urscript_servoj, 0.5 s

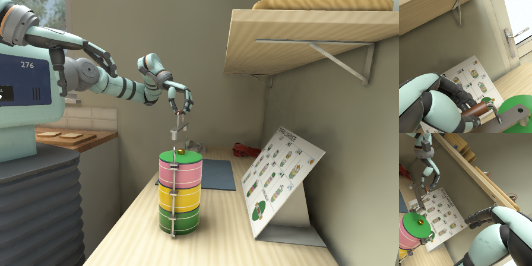R joints 66 56 -39 136 81 -75 66, 382 -26 1267, 27 32 -91, 58 70 42, 81, tips 13 -10 103, 20 89 104, 5 90 105. L joints 24 73 -6 137 79 -96 107, 426 279 1194, 27 -28 -92, -93 -32 -18, 10, tips 12 -26 104, 21 -48 106, 6 -49 105. Torso joints 376. Base. Camera 768 -348 1259, -39 90 -19, 91 41 4
servoj([1.1587, 0.9720, -0.6732, 2.3720, 1.4066, -1.3134, 1.1455]) # right
rq_move(0) # right
set_thumb([0.013, -0.010, 0.103]) # right
set_index([0.020, 0.089, 0.104]) # right
set_middle([0.005, 0.090, 0.105]) # right
servoj([0.4160, 1.2664, -0.1089, 2.3875, 1.3834, -1.6762, 1.8646]) # left
rq_move(223) # left
set_thumb([0.012, -0.026, 0.104]) # left
set_index([0.021, -0.048, 0.106]) # left
set_middle([0.006, -0.049, 0.105]) # left
set_torso([0.376])
set_base([0.000, 0.000, 0.0000])

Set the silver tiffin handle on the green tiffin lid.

servoj([1.1606, 0.9715, -0.6731, 2.3768, 1.4060, -1.3160, 1.1517]) # right
servoj([0.8547, 1.0431, -0.4864, 2.2675, 1.3611, -1.9530, 2.1353]) # left
rq_move(255) # left
set_thumb([0.017, -0.044, 0.098]) # left
set_index([0.018, -0.037, 0.102]) # left
set_middle([0.005, -0.041, 0.101]) # left
set_base([0.000, 0.000, -0.0002])
